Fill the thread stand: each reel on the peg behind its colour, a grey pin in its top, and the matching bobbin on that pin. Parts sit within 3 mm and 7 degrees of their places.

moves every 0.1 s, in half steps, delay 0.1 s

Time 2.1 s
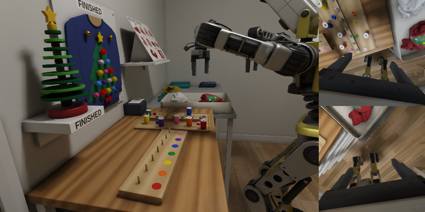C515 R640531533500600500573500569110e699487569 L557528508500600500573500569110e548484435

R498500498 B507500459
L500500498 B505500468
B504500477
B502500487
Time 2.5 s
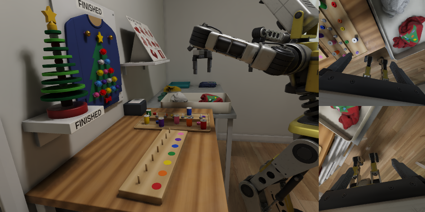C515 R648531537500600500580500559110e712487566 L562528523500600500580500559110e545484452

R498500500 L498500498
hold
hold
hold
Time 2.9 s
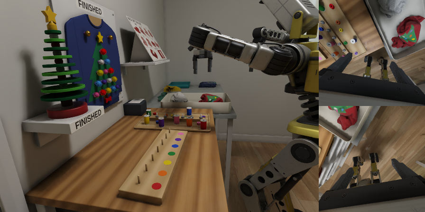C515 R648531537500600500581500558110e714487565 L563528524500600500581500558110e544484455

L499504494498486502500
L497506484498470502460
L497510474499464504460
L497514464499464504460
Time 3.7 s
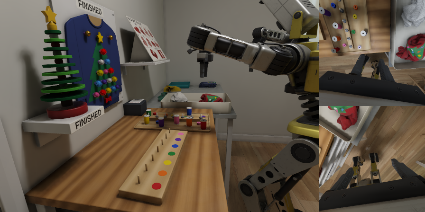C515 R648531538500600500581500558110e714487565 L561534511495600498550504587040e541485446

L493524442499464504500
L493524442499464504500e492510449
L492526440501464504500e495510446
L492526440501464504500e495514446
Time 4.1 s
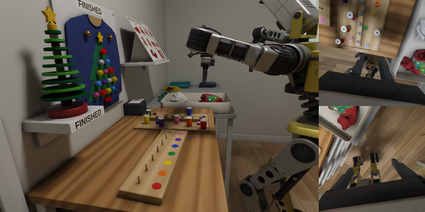C515 R648531538500600500581500558110e714487565 L560539500493600497527505596040e539488434

L493524442501464504500
L491524443501462504500
L493526442501462504500
L493526442501464504500
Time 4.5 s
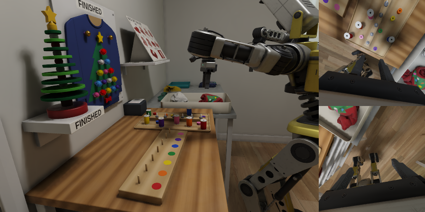C515 R648531538500600500581500558110e714487565 L558545485491599496495504600040e538492421

L493524442500464502500
L493524442502462502500
L492524440503464504500
L492526440500464502500
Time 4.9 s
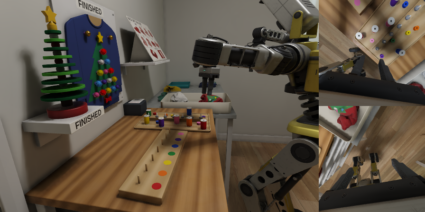C515 R648531538500600500581500558110e714487565 L556551472490599495466502594040e540499408

L493526442500464502500
L491526443500464502500
L493526446500464502500
L494526450500464500500
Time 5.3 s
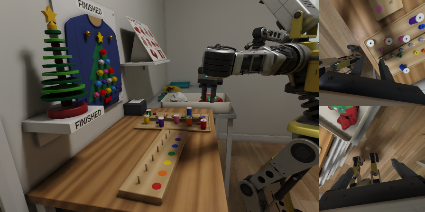C515 R648531538500600500581500558110e714487565 L555556459491599493441500581040e545508394

L494524458500464500500
L496522468500466502500
L498518480500466500500e515518485
L498514490500468500500e505510497
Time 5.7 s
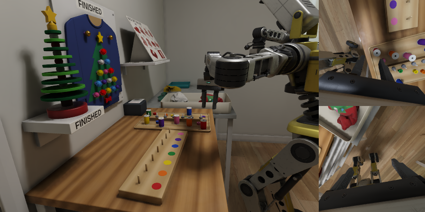C515 R648531538500600500581500558110e714487565 L554562451492599491422500562040e552514385

L498508498500480500500e500502502
L500502500
hold
hold
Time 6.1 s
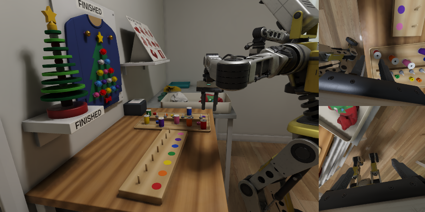C515 R648531538500600500581500558110e714487565 L554563450494599490415500552040e552516384

L496506503500510500500
L491514504500522500500
L485524507500530500500
L483530507500536500500
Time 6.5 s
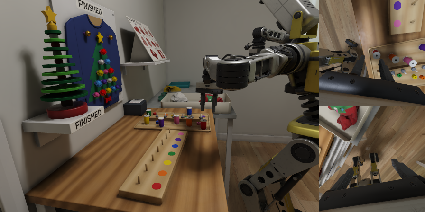C515 R648531538500600500581500558110e714487565 L552565451493599491421500561040e552516384

L483532507500538500500
L485530507500536500500
L491524506500532500500
L496518503500526500500
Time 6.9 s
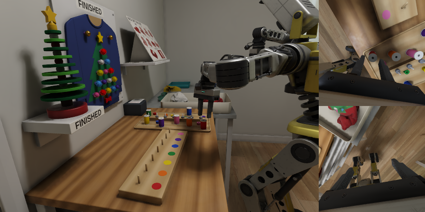C515 R648531538500600500581500558110e714487565 L549572452491599493441500581040e552515384

hold
L500502500500504500500
L500500500
hold
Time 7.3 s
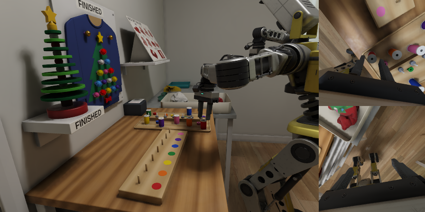C515 R648531538500600500581500558110e714487565 L549574453490599494449500586040e552515384

L500502500
L500514500
L498528500
L498534500
L500532500
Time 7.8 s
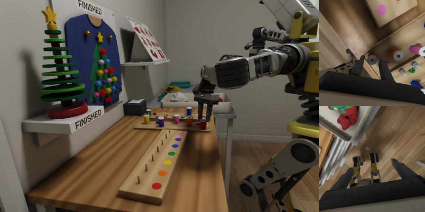C515 R648531538500600500581500558110e714487565 L548577452490599493449500586040e552515384

L502518500
hold
L500500500
L500500500500500500480
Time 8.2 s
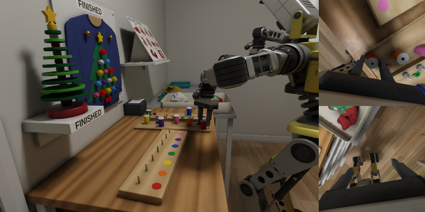C515 R648531538500600500581500558110e714487565 L549581452490599493449500586040e552515385

hold
hold
hold
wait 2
L500482500500500500490
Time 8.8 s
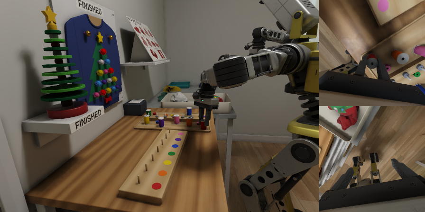C515 R648531538500600500581500558110e714487565 L549581452490599493449500586028e552515385

L497460496
L486442482
L475436464
L457452439
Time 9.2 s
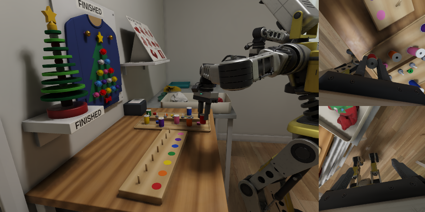C515 R648531538500600500581500558110e714487565 L546572450490599494449500586028e554516382

L443476419e563538449
L438492412
L440500412
L439502410e550496466
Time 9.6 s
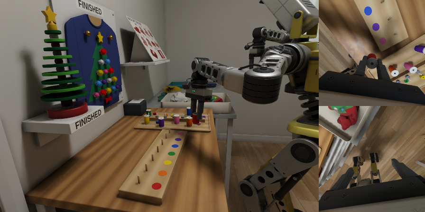C515 R648531537500600500581500558110e714487565 L534567432490599494449500586028e567523371

L437500410e543494471
L438500412e529500484
L438500412e520502490
L438502412e513500493
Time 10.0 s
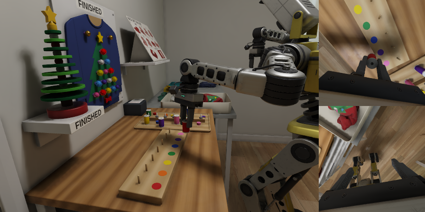C515 R648531538500600500581500558110e714487565 L521567412490599494449500586028e577523366

L438500412e505498497
L438500412e498498500
L436500413e491494504
L436500413e483490507
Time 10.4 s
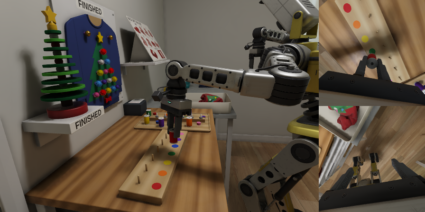C515 R648531538500600500581500558110e714488565 L508567392490599494449500586028e578522365

L438500412e474492513
L436500415e465490519
L436502415e458486525
L439504418e451482530
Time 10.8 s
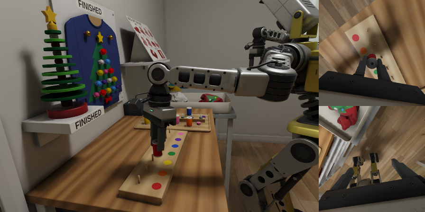C515 R648531538500600500581500558110e714487565 L494567372490599494449500586028e572520368

L445506427e446482537
L459510447e454488536
L473514469
L487510488
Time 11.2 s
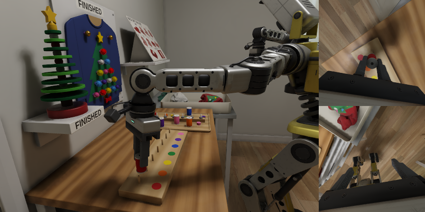C515 R648531538500600500581500558110e714487565 L484569358490599494449500586028e561517375

L496504499
hold
hold
L496500501
L496500501
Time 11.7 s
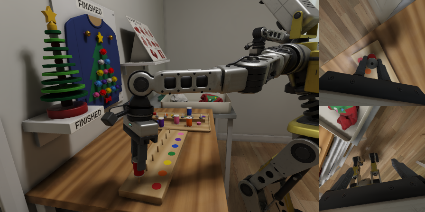C515 R648531538500600500581500558110e714487565 L483570357490599493449501586028e560517377

L498504500
L500510500
L500520500
L500528500
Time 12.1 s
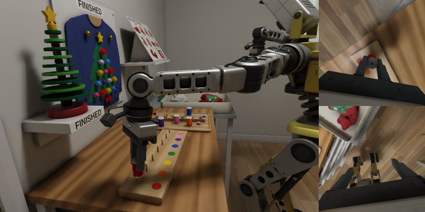C515 R648531538500600500581500558110e714487565 L483571357490599493449501586028e559517377

L500530500
L500524500
L500514500
hold
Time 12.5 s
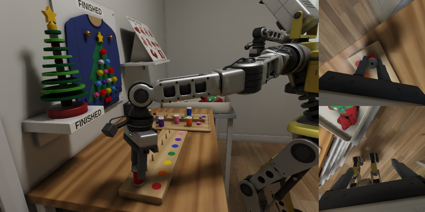C515 R648531538500600500581500558110e714487565 L483577357490599493449501586028e559518378

hold
hold
L500502500502500500512
hold
hold
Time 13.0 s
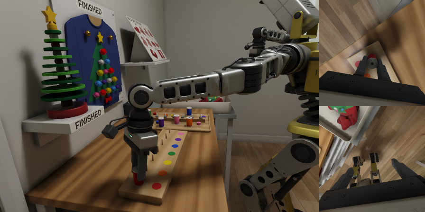C515 R648531538500600500581500558110e714487565 L483577357490599494449500586028e558518378

hold
hold
hold
L500490500
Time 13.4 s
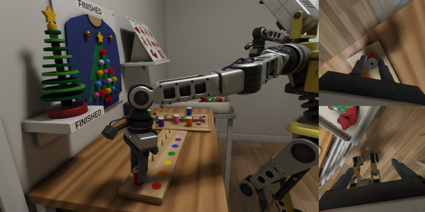C515 R648531538500600500581500558110e714487565 L483578357490599494449500586040e558518378

L500472500
L503450504
L504426509
L514424528e517498484
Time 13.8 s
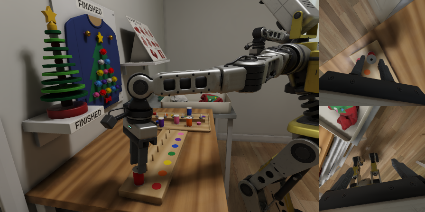C515 R648531538500600500581500558110e714487565 L483569358490599494449500586040e559516377

L528442560
L538468580500502500500
L546492589
L547508595500504500500e531520480
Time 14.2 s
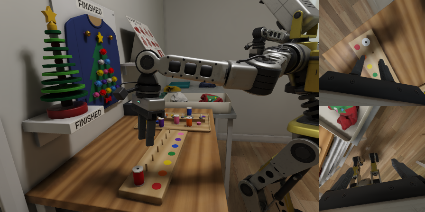C515 R648531538500600500581500558110e714487565 L489558371489599494449500586040e565517372

L548514597500506498500
L546514597502506498500
L548516597502508498500e507508496
L548516597502508500500e502508500
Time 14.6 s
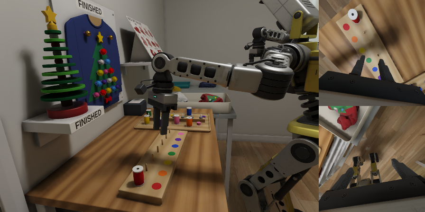C515 R648531538500600500581500558110e714487565 L499561392489599493453501588040e571519368

L546514597502508500500e496504503
L548516597502508498500e487500509
L548514597502508498500e478496514
L545514595502508500500e475494517
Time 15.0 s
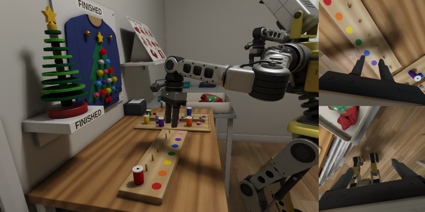C515 R648531538500600500581500558110e714487565 L509564414489599494458500591040e570520369

L545514595502508500500e466490525
L545514595502508500500e463486528
L547514593500508498500e456482535
L547512593500506500500e452480544
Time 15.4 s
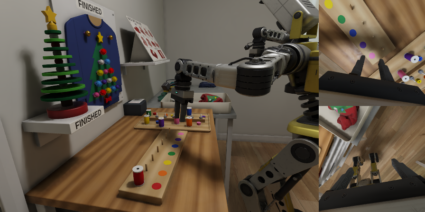C515 R648531538500600500581500558110e714487565 L519567435488599495464500593040e563518374

L545512595502504500500e449480551
L543514591502504500500
L541518586
L534518569
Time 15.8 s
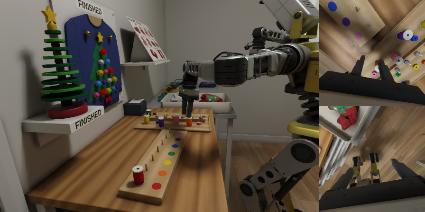C515 R648531538500600500581500558110e714488565 L529570455488599496467500594040e551513385

L521520543
L510516520
L504508507
hold
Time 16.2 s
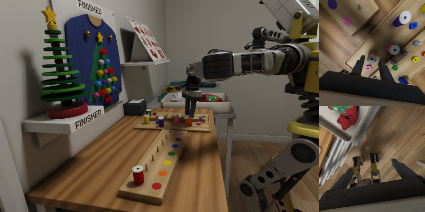C515 R648531538500600500581500558110e714487565 L533574464488599496467500594040e545511395

hold
L500514500
L498528500
L498532500
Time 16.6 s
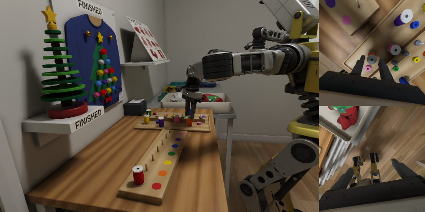C515 R648531538500600500581500558110e714487565 L533576464488599496467500594040e545511395

L500530500
L500518500
L500506500
hold
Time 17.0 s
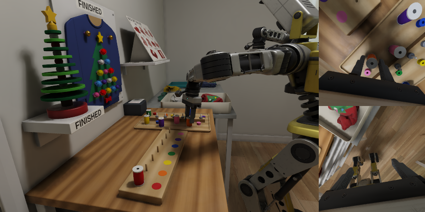C515 R648531538500600500581500558110e714487565 L533581464488599496467500594040e544511396

L500500500500500500481
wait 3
L500500500500500500493
hold
hold
L500482498
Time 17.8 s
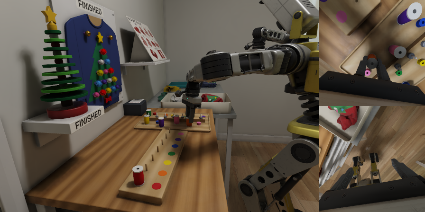C515 R648531538500600500581500558110e714487565 L533581464488599496467500594026e544511396

L496466493
L483462467
L467464437
L459476418
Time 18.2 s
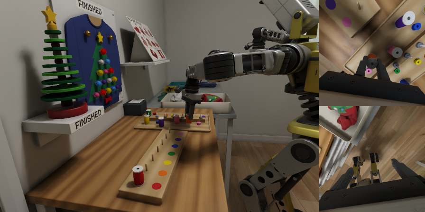C515 R648531538500600500581500558110e714487565 L532575461488599496467500594026e547511392

L456488409e553526439
L453492407
L453494407
L453494405
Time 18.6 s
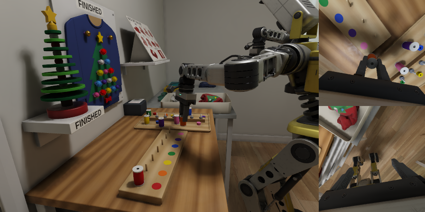C515 R648531538500600500581500558110e714487565 L522571442489599497467499594026e558516378

L453494407e539512470
L451494408e536514475
L451494408e527512482
L454494409e524508485
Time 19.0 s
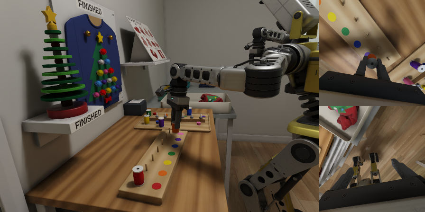C515 R648531538500600500581500558110e714487565 L512570420489599496467500594026e568519370

L454494409e515502491
L453494407e509498494
L453494407e498500500
L453494407
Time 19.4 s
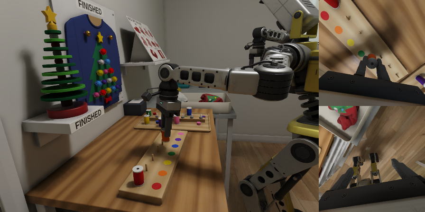C515 R648531538500600500581500558110e714487565 L501569400489599496467500594026e571520368

L452494410
L454496413
L458500423e476492515
L469508445e478498514
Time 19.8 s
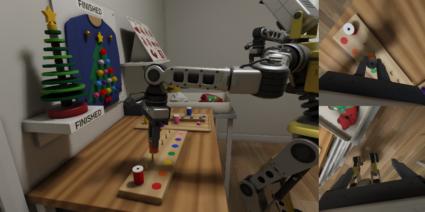C515 R648531538500600500581500558110e714487565 L491568379489599497467500594026e569518370

L482512469e486504511
L491508487e493502505
hold
hold
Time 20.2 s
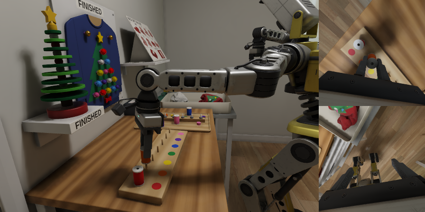C515 R648531538500600500581500558110e714487565 L487570370488599496467500594026e565519372

hold
L500506500
L500512500
L500522500
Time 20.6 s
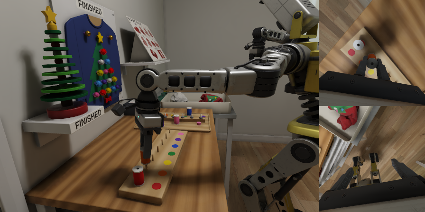C515 R648531538500600500581500558110e714487565 L487570370488599496467500594026e565519372

L500528500
L500528500
L500526500
L500516500
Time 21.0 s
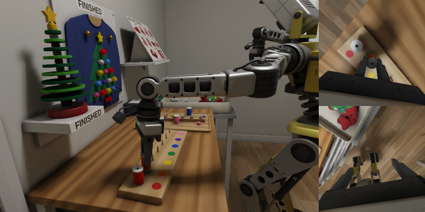C515 R648531538500600500581500558110e714487565 L487576370488599496467500594026e565519372

hold
hold
L500502500500500500504
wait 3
L500502500500500500514
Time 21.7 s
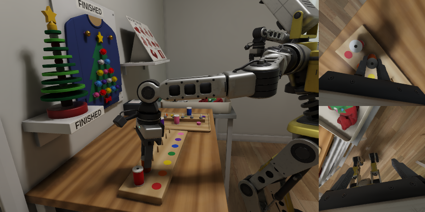C515 R648531538500600500581500558110e714487565 L487577370488599496467500594026e566519372

hold
L500498500
L500484500
L500466500
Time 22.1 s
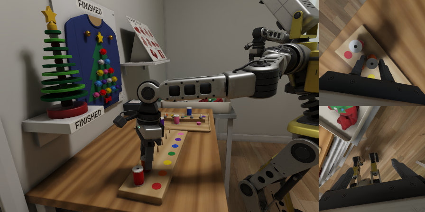C515 R648531538500600500581500558110e714487565 L487577370488599496467500594040e566519372

L499442504
L498422513
L497436545500502498500e491490508
L495468580e484496513
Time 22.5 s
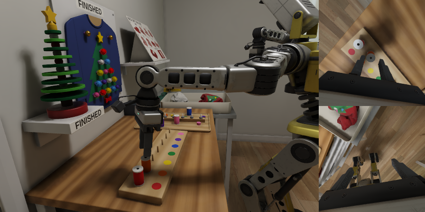C515 R648531537500600500581500558110e714487565 L487565372488599496467500594040e565517372

L492494602500502500500e481496516
L493506607500504500500e476494521
L495510607500504500500e471496526
L493512607502504500500
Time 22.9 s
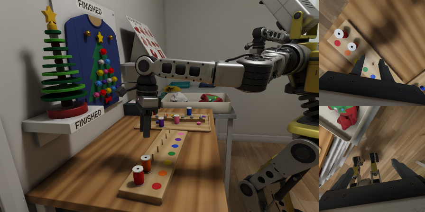C515 R648531538500600500581500558110e714487565 L485562392488599496469501595040e561516375

L492512605502506500500
L494512605500506500500
L494512605500506500500
L492510605502508500500
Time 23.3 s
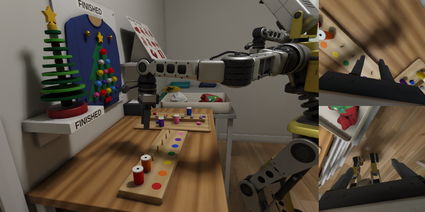C515 R648531537500600500581500558110e714487565 L484564416488599496473501596040e553513383

L492510605502508500500
L494510605500506500500
L495510607500506500500
L492510605500506500500
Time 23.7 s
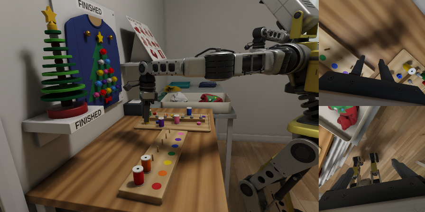C515 R648531537500600500581500558110e714487565 L482567440488599497478500598040e544510396

L492510605e472488583
L494512605500504502500e476488584
L493510601
L494512593502502500500
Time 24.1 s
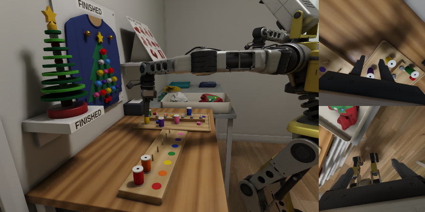C515 R648531538500600500581500558110e714487565 L480569463488599497482501598040e537508414

L495518568502502500500
L497522537
L499516515
hold
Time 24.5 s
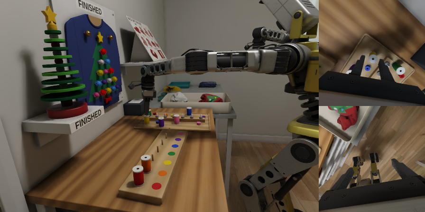C515 R648531538500600500581500558110e714487565 L479573478488599498483500599040e535509429

hold
hold
L500514500
L500528500
